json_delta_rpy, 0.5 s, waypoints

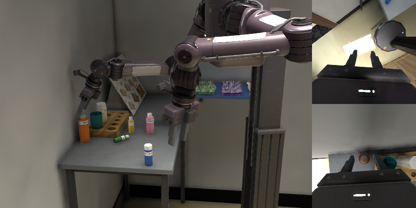R 665 -176 158, 44 -11 -89, -23 -97 0, 60. L 306 360 233, 11 -13 -98, -76 -65 0, 41. Base. Camera 440 1358 688, -7 -94 -32, -100 8 -2

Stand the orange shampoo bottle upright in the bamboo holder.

{"right": {"position": {"x": 0.6, "y": 1.2, "z": -81.9}}, "left": {"position": {"x": 0.1, "y": 0.0, "z": -0.1}}}
